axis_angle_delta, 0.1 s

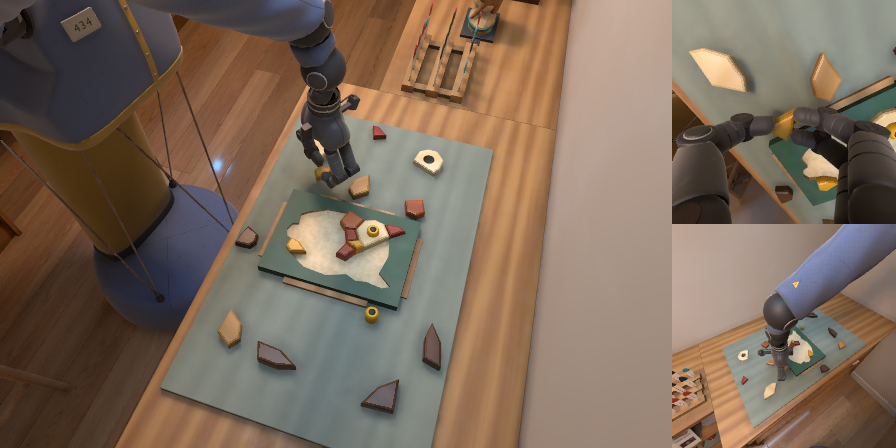R 634 25 64, 0 0 -100, 92 -39 0, 20, tips 0 -22 159, 15 20 160, -15 20 160. Base. Camera 980 -578 893, -26 49 -83, 88 47 0

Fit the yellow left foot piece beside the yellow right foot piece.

position: 0.8 -3.6 0.4; rotation: 0.01 0.01 -1.00 6.6; gripper: 0.5; thumb: 0.0 0.7 -0.4; index: 0.0 -0.5 -0.2; middle: 0.0 -0.6 -0.3
base: 0.0 0.0 0.0
